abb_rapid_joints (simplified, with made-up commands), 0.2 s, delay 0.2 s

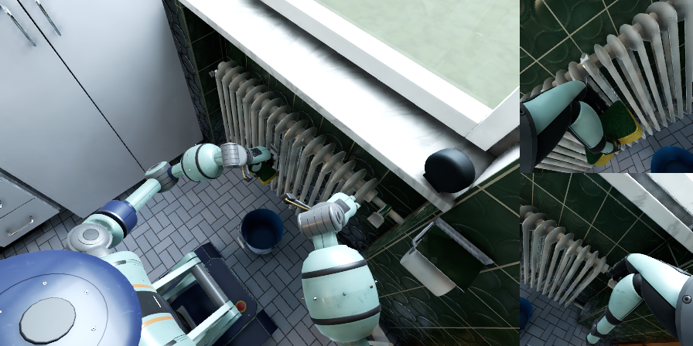R joints 127 36 -99 97 -92 81 -119, 570 -132 853, 0 0 -100, 100 0 0, 96, tips 15 -12 123, 21 106 124, 4 106 125, -13 107 122. L joints 55 30 -36 105 34 -96 41, 616 174 642, 7 -5 -100, -100 0 -7, 45, tips 15 -13 125, 21 -73 126, 4 -72 126, -13 -68 122. Torso joints 21. Camera 269 -204 1554, 31 36 -88, 75 -66 0
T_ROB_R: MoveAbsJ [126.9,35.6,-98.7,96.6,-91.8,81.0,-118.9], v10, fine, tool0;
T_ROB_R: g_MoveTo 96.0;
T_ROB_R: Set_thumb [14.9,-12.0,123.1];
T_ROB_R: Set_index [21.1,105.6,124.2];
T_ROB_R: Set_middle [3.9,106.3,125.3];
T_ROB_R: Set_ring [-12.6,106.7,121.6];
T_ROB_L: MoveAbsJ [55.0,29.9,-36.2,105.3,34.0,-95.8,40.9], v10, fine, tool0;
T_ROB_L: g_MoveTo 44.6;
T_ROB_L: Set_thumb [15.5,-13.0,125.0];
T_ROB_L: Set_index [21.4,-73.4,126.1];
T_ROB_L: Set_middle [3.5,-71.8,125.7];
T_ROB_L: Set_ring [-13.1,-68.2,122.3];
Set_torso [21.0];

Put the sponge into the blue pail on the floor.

T_ROB_R: MoveAbsJ [127.0,35.6,-98.7,96.5,-91.7,81.1,-118.9], v10, fine, tool0;
T_ROB_L: MoveAbsJ [44.5,30.0,-39.9,106.7,28.9,-87.1,45.5], v300, fine, tool0;
T_ROB_L: g_MoveTo 29.5;
T_ROB_L: Set_thumb [15.1,-21.0,123.7];
T_ROB_L: Set_index [21.4,-70.4,125.7];
T_ROB_L: Set_middle [3.6,-70.2,125.4];
T_ROB_L: Set_ring [-12.9,-65.6,121.8];
